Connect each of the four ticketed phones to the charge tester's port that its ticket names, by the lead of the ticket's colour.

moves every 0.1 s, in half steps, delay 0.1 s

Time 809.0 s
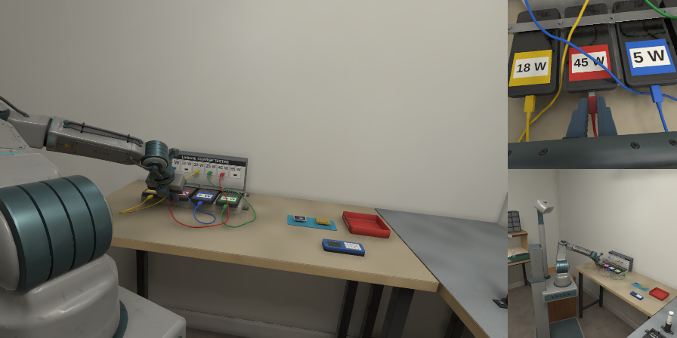C514 R438589466506578562600500490011e366522379

R501498512
R503498516
R503498520
R501498522
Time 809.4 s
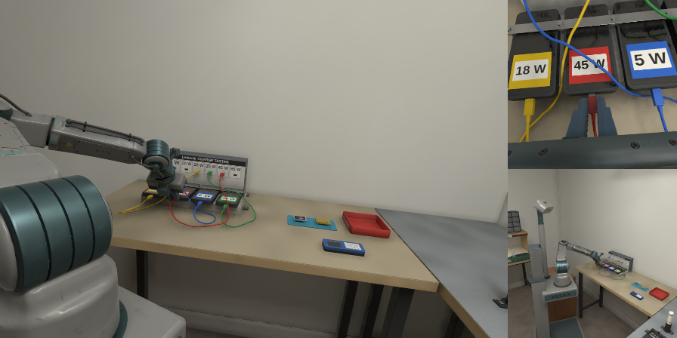C514 R439589467506579561600500490011e368522380

R501498522
R501498522
hold
hold
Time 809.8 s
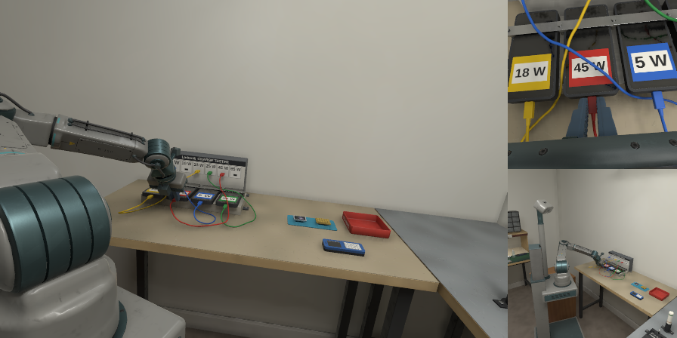C514 R439589468506580560600500490011e368521381

R501498508
R500498498e489510491
R500498496
R500498496
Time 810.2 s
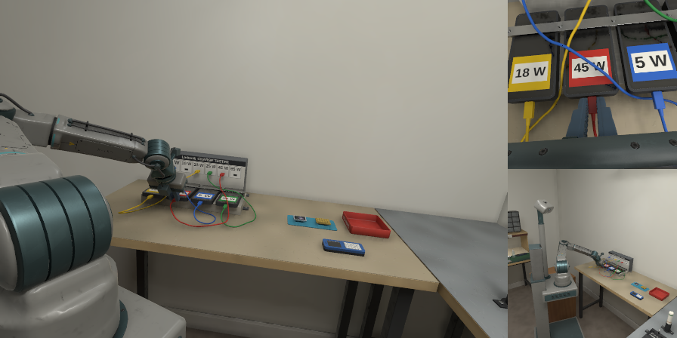C514 R439589468506578562600500490011e367523380

hold
hold
R502498496500500500510
hold
R500498498
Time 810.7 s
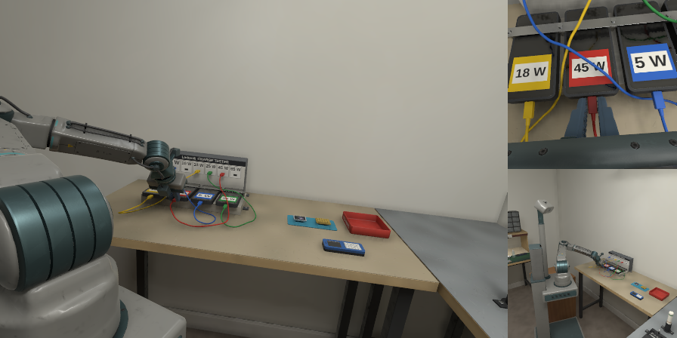C514 R439589467506578562600500490021e367523380

hold
R500494494
R499480484
R498464470
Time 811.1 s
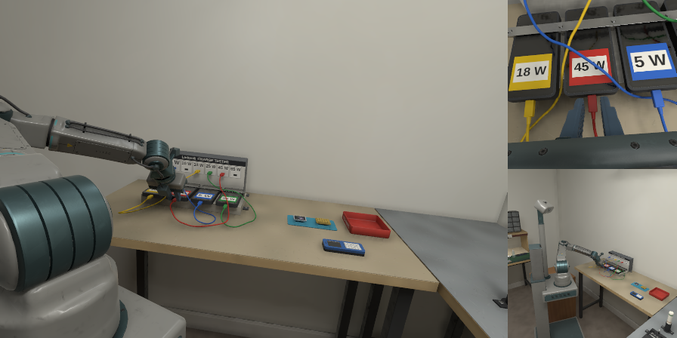C514 R439588466506578562600500490021e366521378

R495450454
R492442438500500500539e481458449
R491438424e478456437
R493444422e478458435
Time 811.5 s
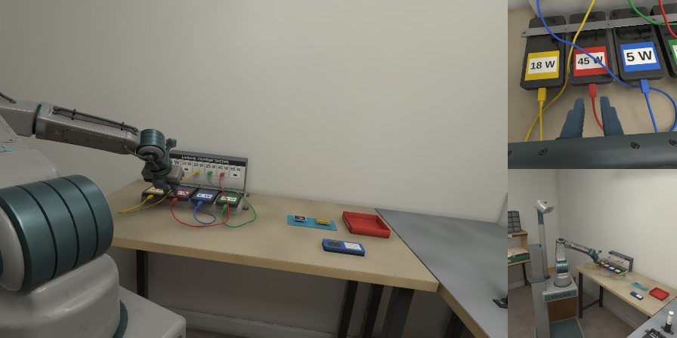C514 R437577456506578562600500490039e363513368

R493452428
R494464442
R495474458
R498482474
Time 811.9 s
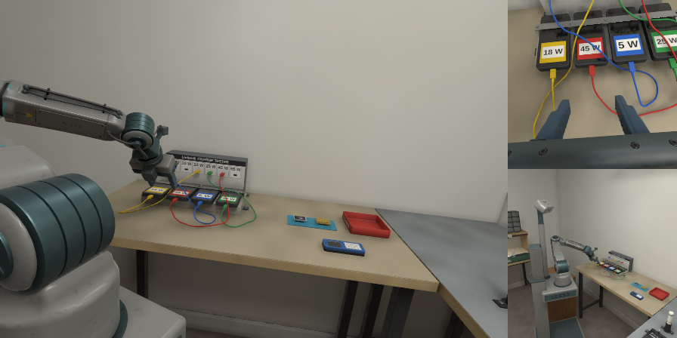C514 R436568442506578563600500490060e360506357

hold
hold
hold
R500500500
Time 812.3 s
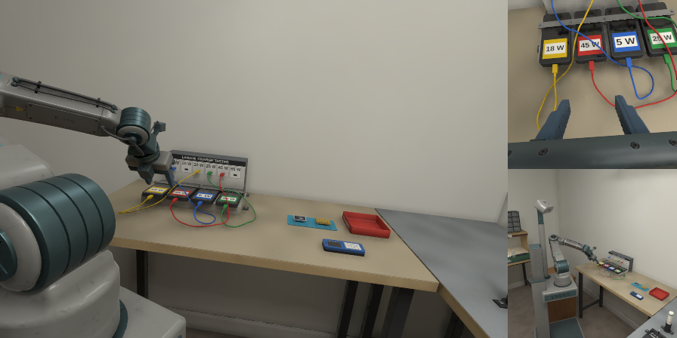C514 R436567440506578562599500490060e360505356

hold
hold
hold
hold
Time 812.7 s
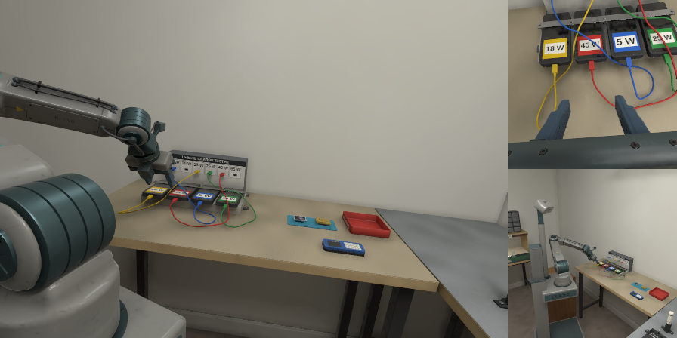C514 R436567440506578562599500490060e360505356

hold
hold
hold
hold
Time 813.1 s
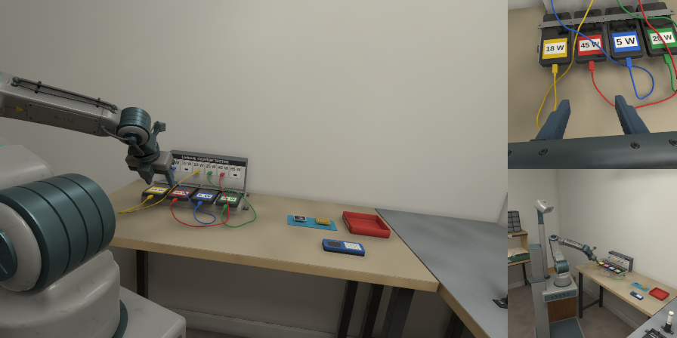C514 R436567440506578562599500490060e360505356

done
